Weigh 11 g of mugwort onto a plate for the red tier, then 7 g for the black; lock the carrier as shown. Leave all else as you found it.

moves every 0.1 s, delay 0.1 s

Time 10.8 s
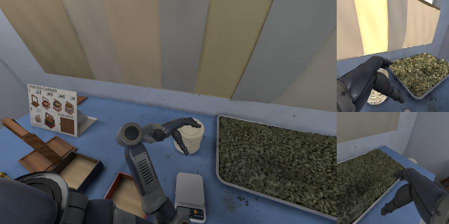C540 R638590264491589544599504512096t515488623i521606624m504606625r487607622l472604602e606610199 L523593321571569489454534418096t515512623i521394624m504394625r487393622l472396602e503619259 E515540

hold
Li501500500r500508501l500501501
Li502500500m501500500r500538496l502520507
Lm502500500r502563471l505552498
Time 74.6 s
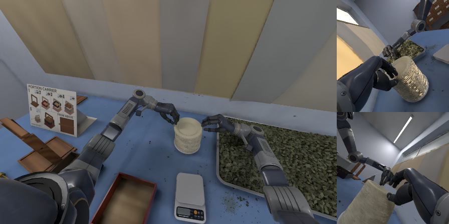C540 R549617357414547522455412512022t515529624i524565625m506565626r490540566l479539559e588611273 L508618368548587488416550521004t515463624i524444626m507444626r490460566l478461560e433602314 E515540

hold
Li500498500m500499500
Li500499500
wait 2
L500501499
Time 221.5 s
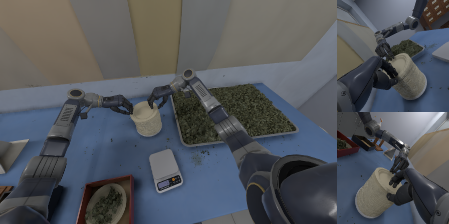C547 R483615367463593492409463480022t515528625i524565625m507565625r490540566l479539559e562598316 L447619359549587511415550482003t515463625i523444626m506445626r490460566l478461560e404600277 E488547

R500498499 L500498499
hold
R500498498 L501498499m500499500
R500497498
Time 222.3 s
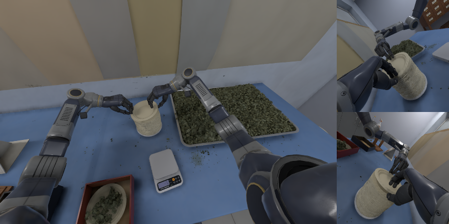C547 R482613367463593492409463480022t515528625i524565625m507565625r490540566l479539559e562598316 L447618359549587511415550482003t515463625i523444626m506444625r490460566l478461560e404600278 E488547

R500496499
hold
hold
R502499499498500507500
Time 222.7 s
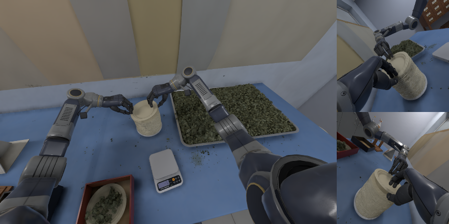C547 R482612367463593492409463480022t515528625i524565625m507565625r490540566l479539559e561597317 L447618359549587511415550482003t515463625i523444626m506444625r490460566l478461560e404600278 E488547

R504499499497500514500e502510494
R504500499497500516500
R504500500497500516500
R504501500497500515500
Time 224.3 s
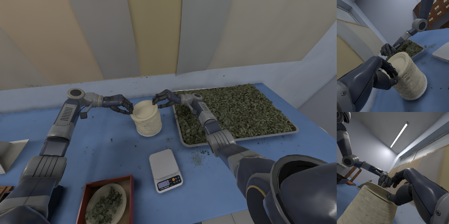C547 R484611367410539481462408492022t515528625i524565625m507565625r490540566l479539559e554610308 L447618359549587510415550482003t515463625i523444626m506444625r490460566l478461560e404600278 E488547

R495500498502500492500
Re504496503
R500499499
hold
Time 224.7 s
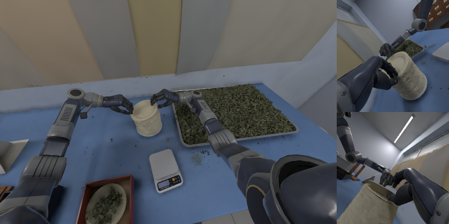C547 R482612367413547482454412490022t515528625i524565625m507565625r490540566l479539559e555610308 L447618359549587511415550482003t515463625i523444626m506444625r490460566l478461560e404600278 E488547

hold
hold
R500499498
hold
R500499498
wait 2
R501500499t500506500i500497500m500496500 L500499498
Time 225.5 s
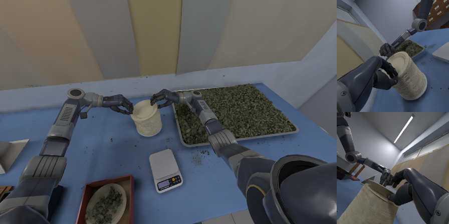C547 R482612366413547482455411490022t515528625i524565625m507565625r490540566l479539559e556610308 L447618359549587510415550482003t515463625i523444626m506444625r490460566l478461560e404600278 E488547

Ri500496500m500495500
R501501499t500506500i500496500 L500499499
Rt500505500i500496500m500495500 L500498499
R501501498t500505500i500496500m500495500
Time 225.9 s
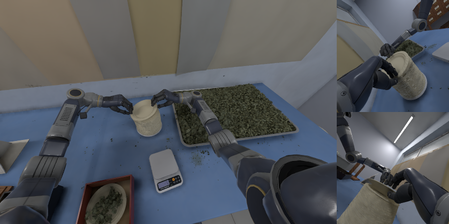C547 R482612366413547482455411490012t515534625i524561625m507560625r490540566l479539559e556610308 L447618359549587511415550482003t515463625i523444626m506444625r490460566l478461560e404600277 E488547

Rt500505500i500496500m500495500
R502501499500500499500t500505500i500496500m500495500
Rt500505500i500495500m500495500 L500499499
R501501499t500503500i500495500m500495500
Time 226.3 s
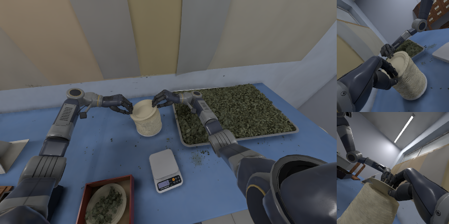C547 R482613366414547482454412490001t515539625i524557625m507554626r490540566l479539559e556610308 L447618359549587511415550482003t515463625i523444626m506444625r490460566l478461560e404600277 E488547

R501501499t500505498i499499499m500498499 L500499498
Rt501512495i499497498m499496497r500500499l500501499 L500499498
Rt502518493i498495498m499494496r500500497l501500497
Rt502519492i498492497m499492495l501500497
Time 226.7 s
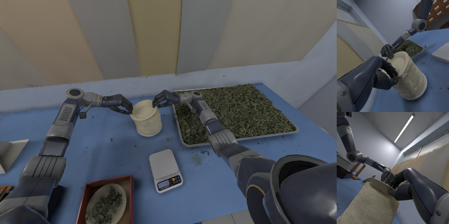C547 R483613366414547482454412490000t515541624i524556625m506553625r490540565l479539559e556610308 L447618359549587511415550482003t515463625i523444626m506444625r490460566l478461560e404600277 E488547

Rt502517494r500500497l501500497
Rr500500497l500500497
hold
Rr500500497l500500498 L499498499
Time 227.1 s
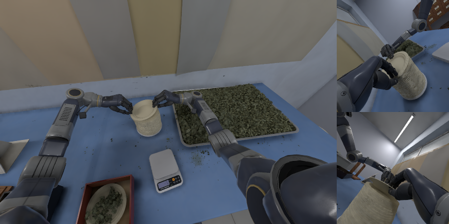C547 R483613366414547482454412490000t515542624i523555625m507554625r491540561l479539555e556610308 L447618359549587510415550482003t515463625i523444626m506444625r490460566l478461560e404600277 E488547

R501498499m499491496l500501498 L495491498e495493502
R501496499r499501497 L489483496e491489501
R502490499500500501500 L480477494
R503484499499500502500t501516493l500501499 L473472493
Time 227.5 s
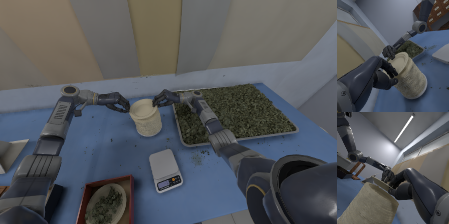C547 R483612366414547482454412490000t515542624i523555625m506553625r490541558l479540553e556610308 L443613358549587510415550482003t515463625i523444626m506444625r490460566l478461560e402598277 E488547

R504481499499500503500 L467470492
R504479499500500503500r500501499l500501499 L464469491
R504479500500500502500 L464468491
R504480500500500502500 L466470492
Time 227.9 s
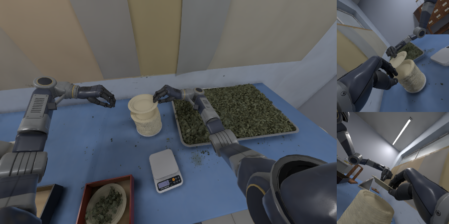C547 R484604367412544481457410491000t515542624i523555625m506553625r490541557l478541552e557610308 L428599355549587511415550482003t515463625i523444626m506444625r490460566l478461560e396591277 E488547

R503488499r500501499 L480482494
R502496499 L495494497
hold
hold
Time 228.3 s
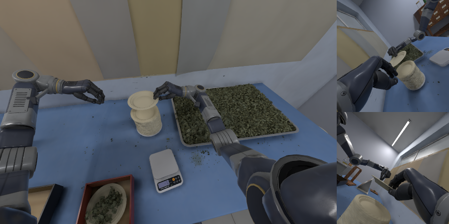C547 R485600367412543481458410491000t515542624i523555625m506553625r490542556l478541551e557609309 L420593353549587511415550482003t515463625i523444626m506444625r490460566l478461560e394584277 E488547

hold
hold
B497498503
B487494513
B474487526
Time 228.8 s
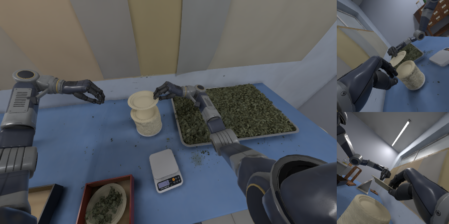C547 R485600367412543481458410491000t515542624i523555625m506553625r490542556l478541551e558609308 L420593353549587510415550482003t515463625i523444626m506444625r490460566l478461560e394584277 E488547

B462481538
B454476545
B451474549
B452475549
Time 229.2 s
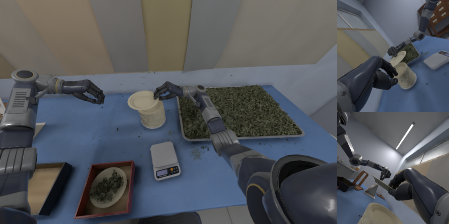C547 R486599366412543481458410491000t515542624i523555625m506553625r490542556l478541551e558610308 L421593352549587511415550482003t515463625i523444626m506444625r490460566l478461560e394585276 E488547

B457478544
B466482535
Rt500516494r500501500 B477488524
B490495511
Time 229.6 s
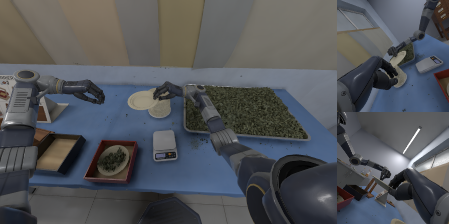C547 R485600368411543481458410491000t515542624i523555625m506553625r490542556l478541551e557609310 L420593354549587511415550482003t515463625i523444626m506444625r490460566l478461560e393584279 E488547

hold
hold
hold
hold
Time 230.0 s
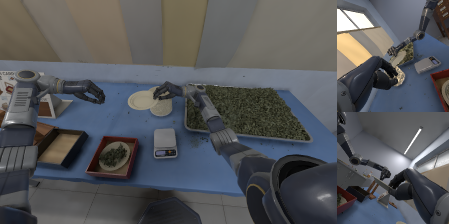C547 R485600367412543481458410491000t515542624i523555625m506553625r490543556l478541551e557609309 L420594354549587510415550481003t515463625i523444626m506444625r490460566l478461560e394584277 E488547

hold
hold
L500500500
hold
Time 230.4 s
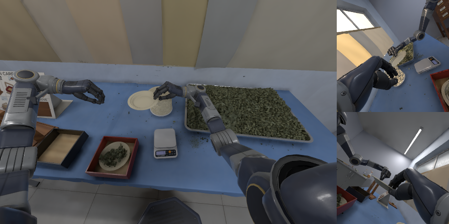C547 R485600367411543481458410491000t515542624i523555625m506553625r490543556l478541551e557609309 L420593353549587511415550482003t515463625i523444626m506444625r490460566l478461560e393584278 E488547

hold
R511510486500505499500 L507504493501500500500
R522521473500511499500 L513510488502499500500
R526523467500513500500 L515512485502499501500
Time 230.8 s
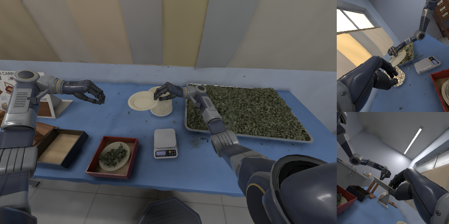C547 R487602365411544484457410492000t515542624i523555625m506553625r490543556l478541551e559613305 L421594352549587511415550482003t515463625i523444626m506444625r490460566l478461560e394586276 E488547

R525522468500512499500 L515511485502499501500
R524524470500512499500 L514511487
R523525470500512499500 L514512488501499500500
R524524470500512499500 L514512488502499500500
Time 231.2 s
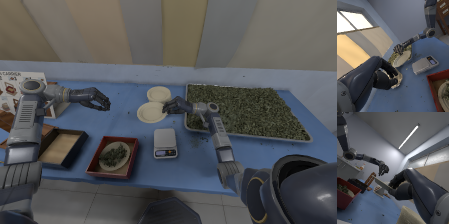C547 R498613352411545502455411501000t515542624i523555625m506553625r490543556l478541551e562629281 L427600347548587514415550482003t515463625i523444626m506444625r490460566l478461560e394596270 E488547

R524523470500512499500 L514512486502499500500
R522524470500511498500 L514512486502499500500
R520524473500510498500 L514512487502500500500
R513524483499506498500 L514512488502500501500e504513487
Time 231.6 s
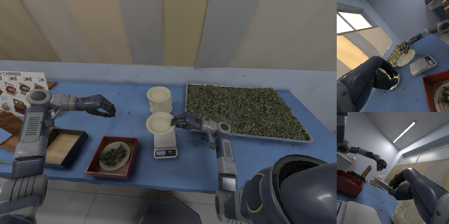C547 R508624340414546519455411510000t515542624i523555625m506553625r490543556l478541551e554635257 L434605342547586517415550482003t515463625i523444626m506444625r490460566l478461560e396605263 E488547

R506524493499502497500 L514512488502499501500
R502524498499500496500 L514512487
R501523499498499495500 L515511487501499500500
R500521499499499496500 L514511487502499500500
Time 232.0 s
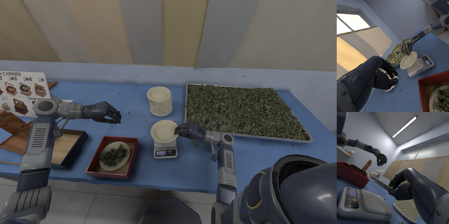C547 R512635336417550524452414514000t515542624i523555625m506553625r490543556l478541551e550636250 L440611337546586520415550482003t515463625i523444626m506444625r490460566l478461560e399612257 E488547

R500518499499500497500 L514512487
R500514500 L514512487502500501500
R500511500500500498500 L514512487502499501500
R500509499 L514511487502499500500
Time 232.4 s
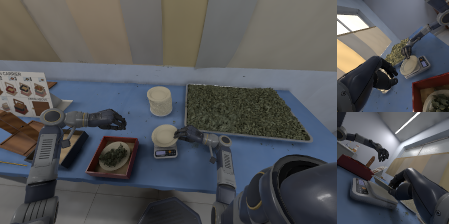C547 R512643336419554523448416515000t515542624i523555625m506553625r490543556l478541551e550636250 L446616331545586523415549483003t515463625i523444626m506444625r490460566l478461560e404619251 E488547

R500508499500500499500 L513510487
R501505499 L508506492501500500500
L503502497
R500500500t500515494i499494498m499491495
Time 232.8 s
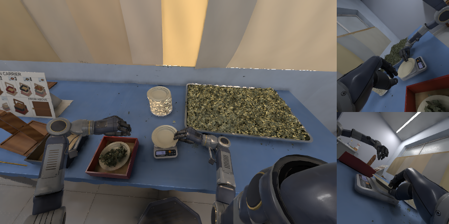C547 R512647336420556523446417515000t515542624i523555625m506553625r490543556l478541551e550636251 L451621327545586526415550483003t515463625i523444626m506444625r490460566l478461560e409624245 E488547

hold
hold
hold
hold
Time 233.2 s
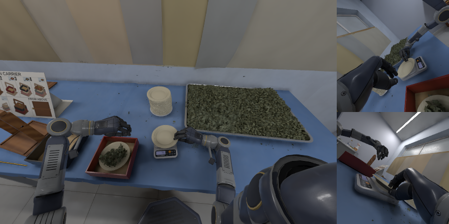C547 R512647336420556523446417515000t514542624i523555625m506553625r490543556l478541551e550636251 L451621327545586526415550483003t515463625i523444626m506444625r490460566l478461560e409624245 E488547

R500500500
hold
hold
hold
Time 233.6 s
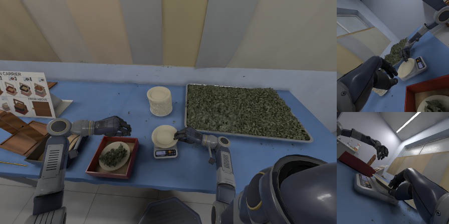C547 R512647336420556523446417515000t514542624i523555625m506553625r490543556l478541551e550636251 L451621327545586526415550483003t515463625i523444626m506444625r490460566l478461560e409624245 E488547

Rt500508497i500497499m500495498
Rt500501500i500499500m500499500
Rt500499500i500502500m500502500
Rt500497500i500503500m500503500
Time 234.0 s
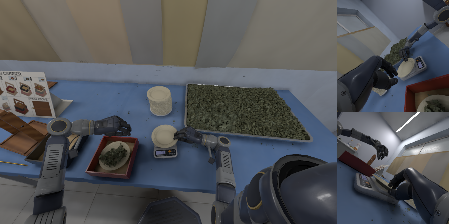C547 R512647336420556523446417515000t515541624i523555625m506553625r490543556l478541551e550636251 L451621327545586526415550483003t515463625i523444626m506444625r490460566l478461560e409624245 E488547

Rt500496500i500504500m500504500
Rt500489500i500508500m500508500r500499502l500499501
Rt500485500i500509500m500509500r500500504l500499504
R501500499t500483500i500505500r500499504l500499503
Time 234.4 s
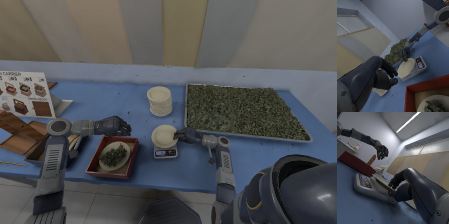C547 R512647336420556523446417515005t515540624i523560625m506559625r490543557l478541552e550636251 L451621327545586526415550483003t515463625i523444626m506444625r490460566l478461560e409624245 E488547

Rt500483501l501499505
Rr500497504l501499504
Rt500500501r500498504l501499504
Rt500505501r500499504l500500502
